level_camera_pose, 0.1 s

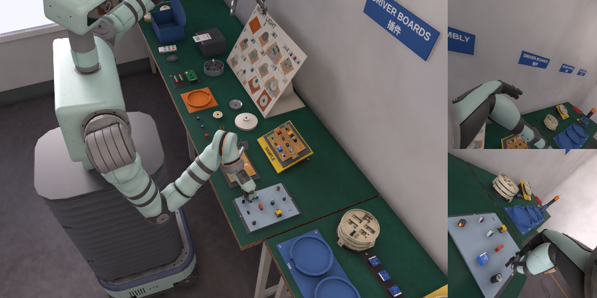R 68 986 630, 4 100 -5, 58 -6 -81, 3, tips 13 29 105, 13 52 105, 6 37 55. L 68 561 1016, 19 44 -88, -98 -1 -21, 81, tips 13 10 103, 18 -89 104, 3 -89 105. Base. Camera 1056, -1 76 65, 100 1 0
R517747408504600495558494419003t500500500i500500500m500500500 L517640504519544412402499479081t500500500i500500500m500500500 B500500500

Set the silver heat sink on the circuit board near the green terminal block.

R516747415505600497584494446000t501510497i501489497m500501498
